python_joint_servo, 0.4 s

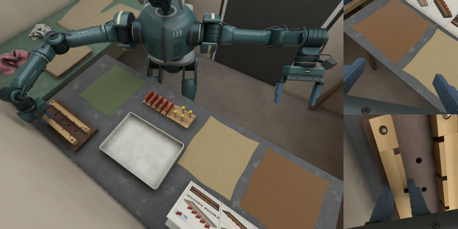R joints 107 62 -116 57 -77 86 -68, 501 -552 855, 0 1 -100, -87 49 1, 23. L joints 132 97 -97 104 88 -83 7, 422 520 1050, 67 0 -74, 0 -100 0, 110. Torso joints 267. Base. Camera 815 136 1576, -49 -9 -87, -12 99 -4
right.servo_j([1.868, 1.080, -2.020, 0.986, -1.346, 1.499, -1.191])
right.gripper.move(0.023)
left.servo_j([2.305, 1.692, -1.685, 1.822, 1.540, -1.456, 0.129])
left.gripper.move(0.110)
torso.move(0.267)
base.move(0.000, 0.000, 0.000)

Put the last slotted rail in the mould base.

right.servo_j([1.848, 1.082, -2.019, 0.988, -1.344, 1.479, -1.192])
right.gripper.move(0.000)
